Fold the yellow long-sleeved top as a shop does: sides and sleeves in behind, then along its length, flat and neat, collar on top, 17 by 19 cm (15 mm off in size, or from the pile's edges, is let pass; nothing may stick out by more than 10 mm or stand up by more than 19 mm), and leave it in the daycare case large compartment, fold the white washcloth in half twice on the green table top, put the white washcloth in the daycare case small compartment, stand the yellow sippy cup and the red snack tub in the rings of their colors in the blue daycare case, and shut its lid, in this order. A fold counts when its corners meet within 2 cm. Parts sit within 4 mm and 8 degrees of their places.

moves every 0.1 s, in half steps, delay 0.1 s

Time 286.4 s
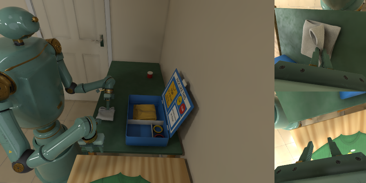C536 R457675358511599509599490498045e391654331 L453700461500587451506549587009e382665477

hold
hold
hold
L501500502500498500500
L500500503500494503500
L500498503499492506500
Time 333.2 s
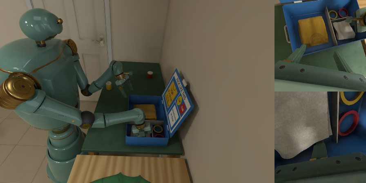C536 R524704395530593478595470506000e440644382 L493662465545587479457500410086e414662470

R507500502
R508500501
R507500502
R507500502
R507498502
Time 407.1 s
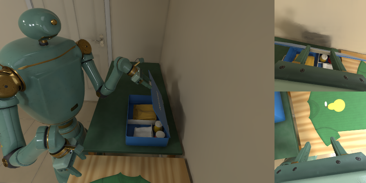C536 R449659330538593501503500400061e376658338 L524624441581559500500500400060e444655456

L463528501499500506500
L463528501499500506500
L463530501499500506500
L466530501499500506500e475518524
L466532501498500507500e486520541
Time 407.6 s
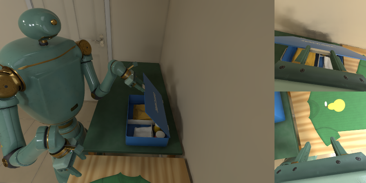C536 R449659330538593501503500400061e376658338 L515632441579562500500500400060e435659458

L466534501498500507500e482518536
L468534502499500506500
L470534500499500506500
L470536500499500508500
L470538500499500511500e479510521
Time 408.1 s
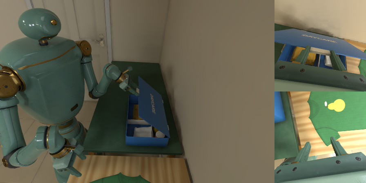C536 R449659330538593501503500400061e376658338 L506640441576565500500500400060e428663464

L471538502500500513500e483508523
L474538502500502513500
L477534503500502513500
L481530502500500510500
L486524501500500507500e491504512
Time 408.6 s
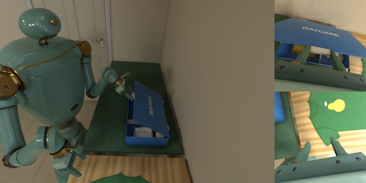C536 R449659330538593501503500400061e376658338 L500650441568573499499500400060e422665468

L488518501499500506500e502504519
Le505502514
L498502501
hold
hold
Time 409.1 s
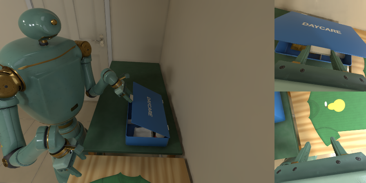C536 R449659330538593501503500400061e376658338 L498653441566575500500500400060e423666471

L497504502501500502500
L493510500501500504500
L490520500500500507500
L486526501499500508500
L483534501500500510500
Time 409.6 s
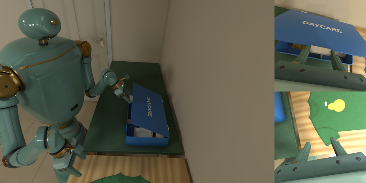C536 R449659330538593501503500400061e376658338 L496656441563577500500500400060e420666471

L483538501500500510500
L483540501500502513500
L483542501500502513500e488504517
L486542501500500513500e489502516
L486542501498500514500e490502513
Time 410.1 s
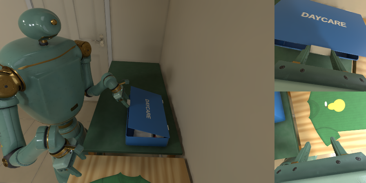C536 R449659330538593501503500400061e376658338 L492668441554584500500501400060e416667475

L487542500498500514500e490502510
L488542501500500513500
L490540500500502513500
L493534500499502511500
L496526501499500508500
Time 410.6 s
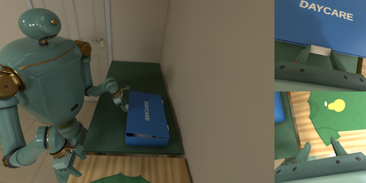C536 R449659330538593501503500400061e376658338 L490678441546589500500501400060e414667476

L497516500499500506500
hold
hold
hold
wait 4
L499500498498502501500
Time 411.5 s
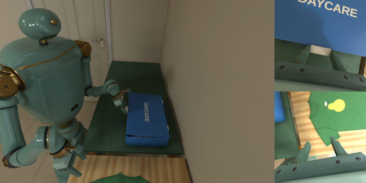C536 R449659330538593501503500400061e376658338 L489681441543590500500500400060e413667476

L499504498
L497508500500500503500
L497508500500500503500
L497508500
L497508500500502503500
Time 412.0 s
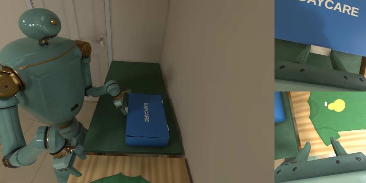C536 R449659330538593501503500400061e376658338 L489683441541591500500500400060e413667476

L497508500498502504500
L499508498498500504500e505500506
L499508498500500503500
L500508500500500503500
L499508498500502503500
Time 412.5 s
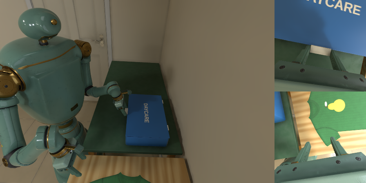C536 R449659330538593501503500400061e376658338 L489685441539592500500500400060e413667477

L497508500500502503500
L500500500500500500500
L500498500500500500500
hold
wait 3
L500498500498502501490
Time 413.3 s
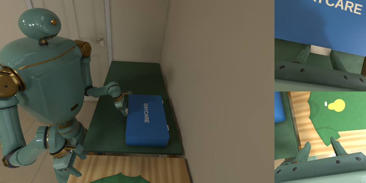C536 R449659330538593501503500400061e376658338 L489686441538592500500500400060e413667477

L500498500498502501490
L500498500498502501490
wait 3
L499500498500500500510
hold
L498498501500502500505
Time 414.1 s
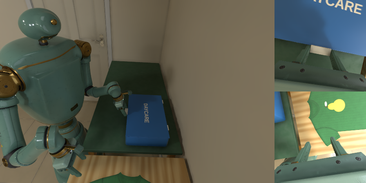C536 R449659330538593501503500400061e376658338 L489685441538593500500500400070e414667476

L498496501
L497494502
L494486499
L493480500
L492476499
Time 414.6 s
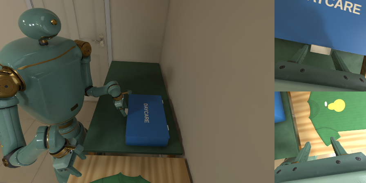C536 R449659330538593501503500400061e376658338 L488683441538593500499500400073e414667476

L492476499500500500503
L494480499
L496484501e499498488
hold
hold
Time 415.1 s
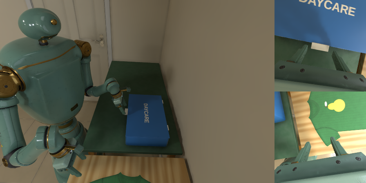C536 R449659330538593501503500400061e376658338 L487678441538593500499500400076e415667475

hold
hold
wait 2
L501498502500500500503
L505488504499504496500
L509474505498508491507
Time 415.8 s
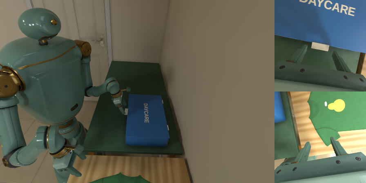C536 R449659330538593501503500400061e376658338 L487678441538593500499500400079e415667475

L514458512499514486500e500500503
L521450517498520481505e505502509
L524450522497520480500e511502521
L525454526497520482500
L523458530497516487500
